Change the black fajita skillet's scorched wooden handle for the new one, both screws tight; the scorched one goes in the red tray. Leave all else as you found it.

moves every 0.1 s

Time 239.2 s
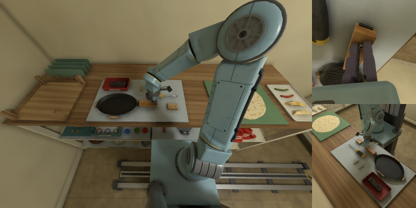C556 R497634342500600500542500409008e546526310

R499501499499555500500
R499501500500555500500
R499501500500555499500
R499501500499556499500
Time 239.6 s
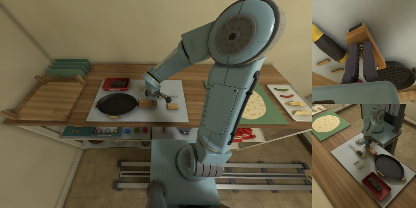C556 R496634342499600501460500408008e540524305

R499501501499556500500
R500501501499556500500
R500501501499555499500
R500501501499557499500
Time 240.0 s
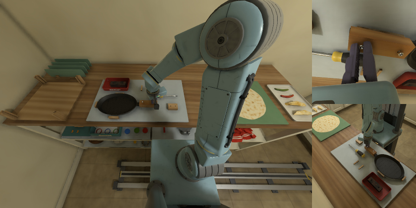C556 R496634342500600500405500470008e534523302

R501501502499556500500
R501501502499556500500
R502501502499556500500e493500497
R502501501500555500500
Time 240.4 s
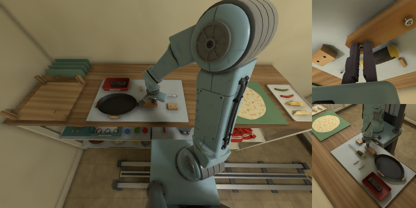C556 R496634343500600500410500543008e530523300

R502501501500555499500
R503501501499556499500
R503501501499555500500
R503501500500555500500
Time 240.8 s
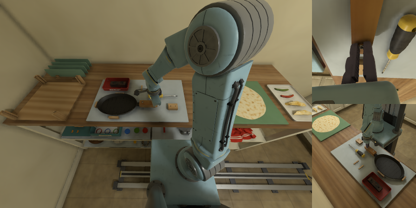C556 R496634344500600500483500598008e526523298

R503501500500550500500
R503501500500542500510
R502501500500525500509
R502500501500507500500
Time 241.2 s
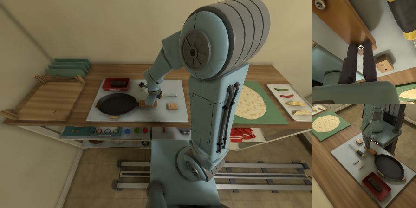C556 R497634344500600500541500591016e524523296

R500499503500486500500
R499499504500468500500
R497499502500455500500
R496500500500448500500
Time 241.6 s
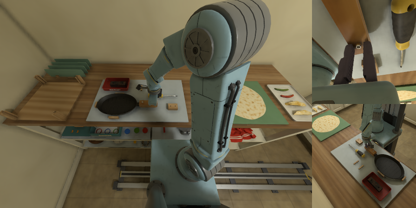C556 R497634345500600500501500600017e525523297

R496500499500445500500e510501508
R496500499500443500500
R497500498501444500500
R497500497501445500500
